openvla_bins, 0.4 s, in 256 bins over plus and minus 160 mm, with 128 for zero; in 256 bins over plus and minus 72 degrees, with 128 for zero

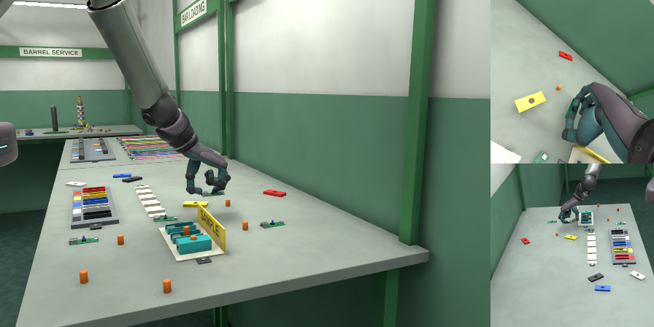R -87 74 958, -1 98 22, 90 -8 42, 15, tips 18 25 107, 17 66 108, 7 43 68, -10 40 60, -21 40 54. Base. Camera 302, -1 -98 -19

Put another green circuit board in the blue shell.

40 125 149 133 127 132 0 128 128 128 128 128 128 128 128 125 128 129 126 127 128 126 128 128 128
